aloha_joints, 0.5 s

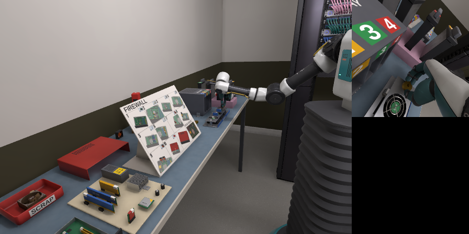R joints 37 24 64 -18 -101 86, 486 -539 54, 1 0 -100, -24 -97 0, 17, tips 13 31 124, 24 64 125, 6 63 125, -10 43 56, -22 42 51. Torso joints 395. Base. Camera 563 854 479, 17 -92 -34, -99 -16 -6
[0.638, 0.427, 1.119, -0.309, -1.758, 1.493, 0.18, 0.013, 0.031, 0.124, 0.024, 0.064, 0.125, 0.006, 0.063, 0.125, -0.010, 0.043, 0.056, -0.022, 0.042, 0.051, 0.395, 0.000, 0.000, 0.000]

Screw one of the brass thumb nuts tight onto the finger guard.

[0.833, 0.389, 0.800, -0.364, -1.849, 1.816, 0.02, 0.020, 0.057, 0.114, 0.021, 0.052, 0.121, 0.006, 0.052, 0.120, -0.010, 0.043, 0.056, -0.021, 0.041, 0.051, 0.395, 0.000, 0.000, 0.000]
